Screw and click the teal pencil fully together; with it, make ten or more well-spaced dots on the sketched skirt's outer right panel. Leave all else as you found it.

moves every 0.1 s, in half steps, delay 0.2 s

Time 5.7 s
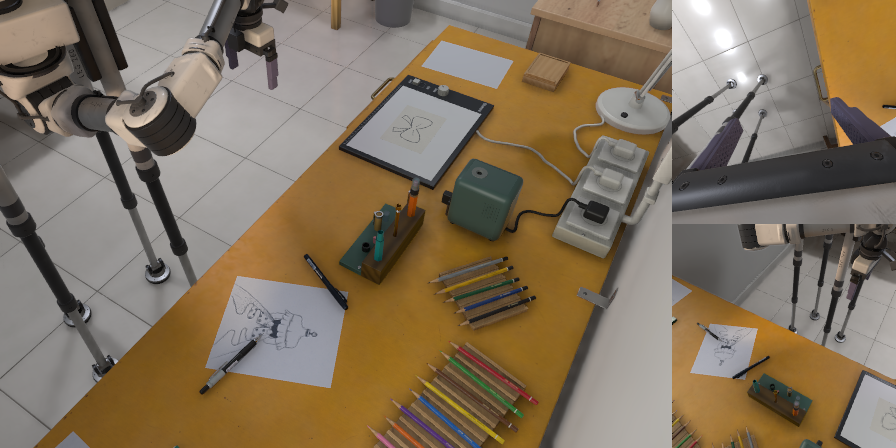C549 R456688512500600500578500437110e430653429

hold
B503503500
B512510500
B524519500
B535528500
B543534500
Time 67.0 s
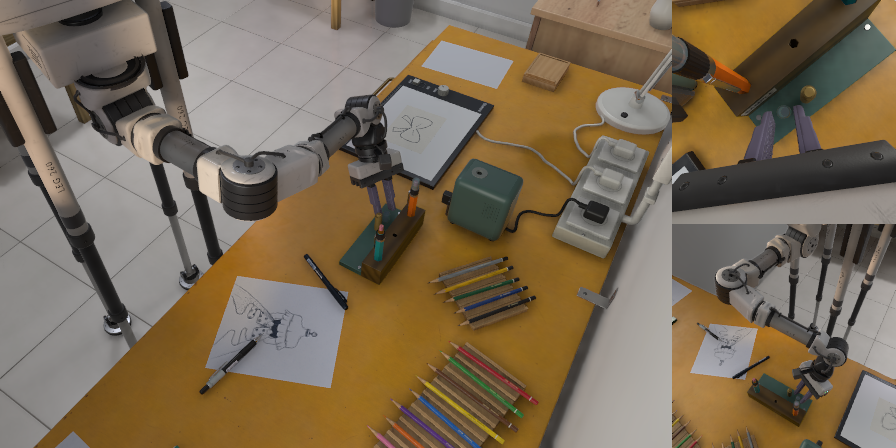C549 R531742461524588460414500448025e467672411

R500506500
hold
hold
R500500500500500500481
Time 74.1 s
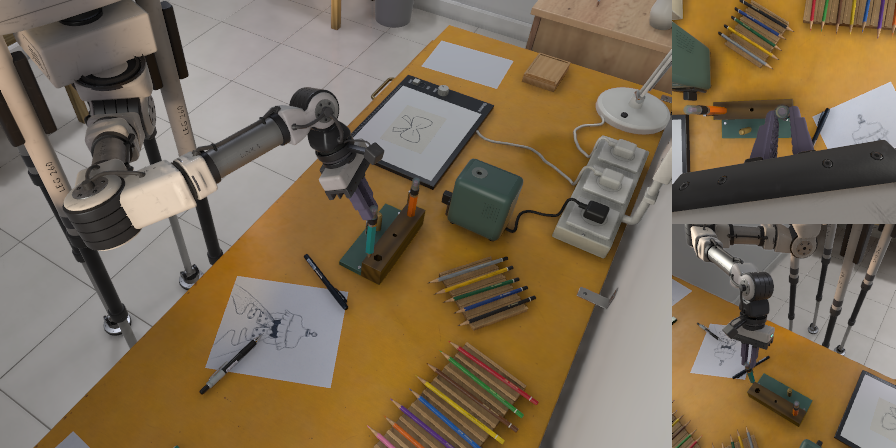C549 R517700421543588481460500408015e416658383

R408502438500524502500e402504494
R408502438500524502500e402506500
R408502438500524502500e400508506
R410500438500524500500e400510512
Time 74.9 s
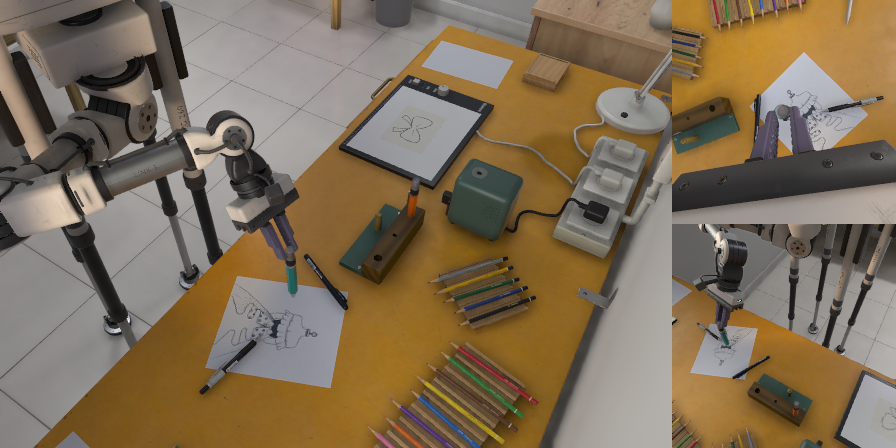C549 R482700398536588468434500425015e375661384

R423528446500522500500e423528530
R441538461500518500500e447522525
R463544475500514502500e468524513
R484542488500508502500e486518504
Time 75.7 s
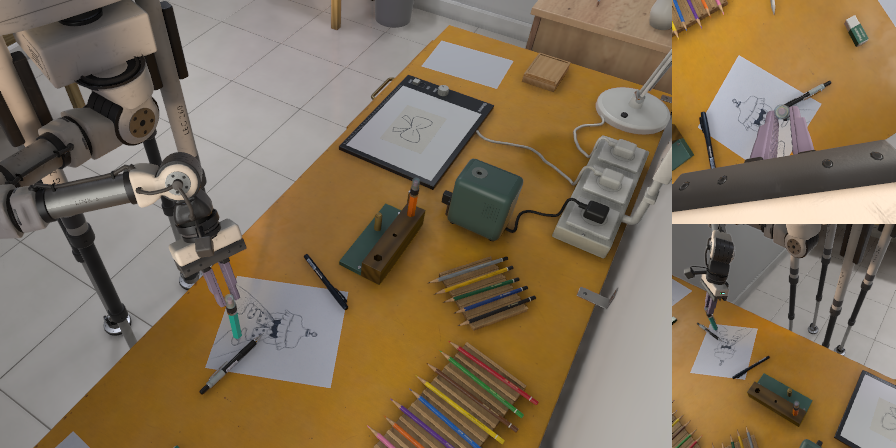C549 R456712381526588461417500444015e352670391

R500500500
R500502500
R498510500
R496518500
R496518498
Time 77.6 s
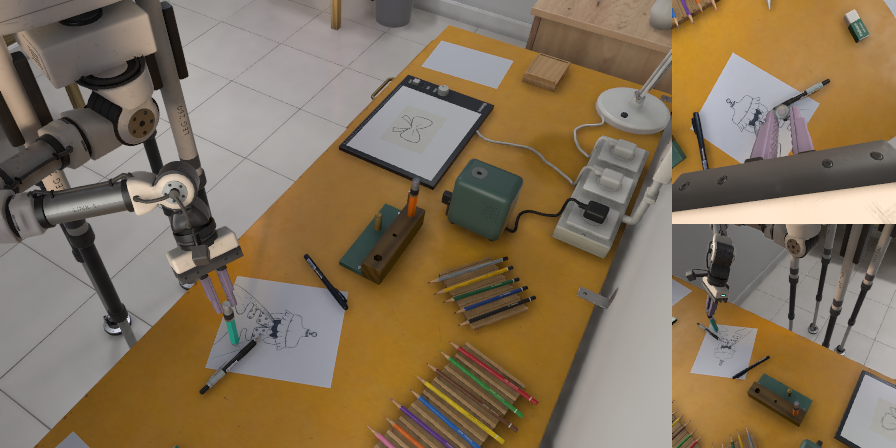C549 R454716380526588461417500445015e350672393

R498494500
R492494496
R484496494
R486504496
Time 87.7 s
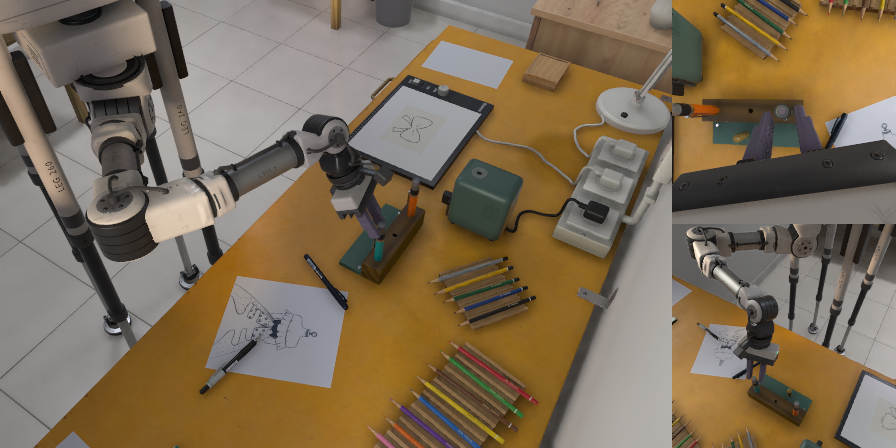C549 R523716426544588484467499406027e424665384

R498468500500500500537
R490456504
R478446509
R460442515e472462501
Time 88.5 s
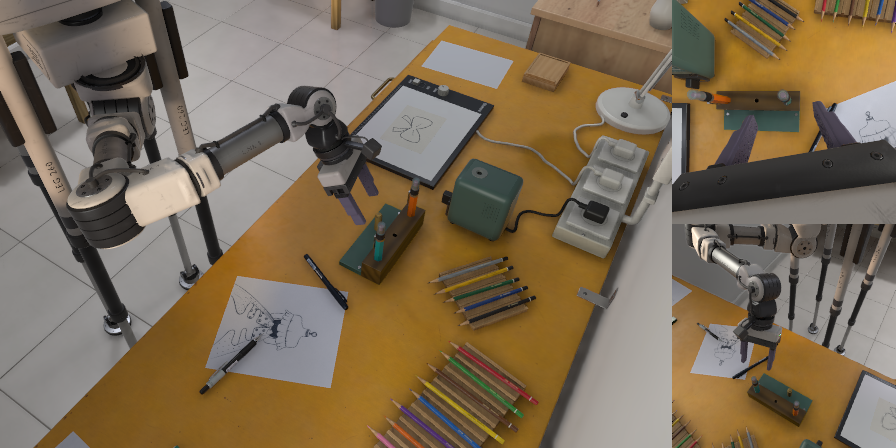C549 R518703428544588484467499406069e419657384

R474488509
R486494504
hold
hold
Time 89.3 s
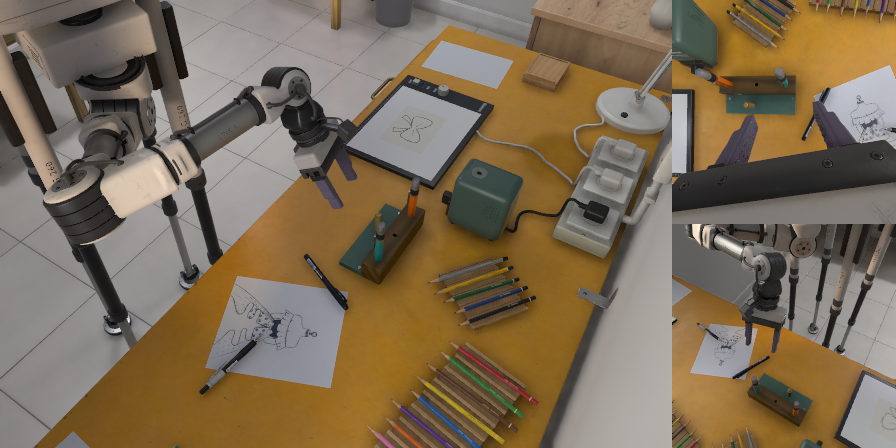C549 R507696432544588484467499406069e413655384

hold
hold
hold
hold
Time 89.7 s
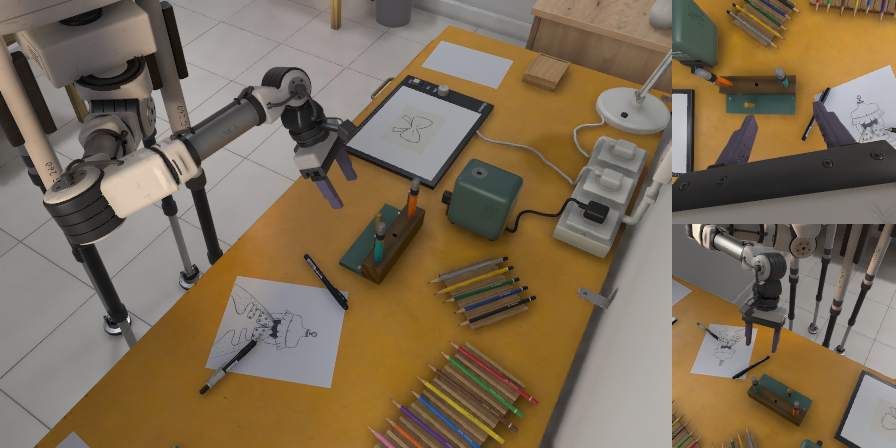C549 R507696432544588484467499406069e413655384

done
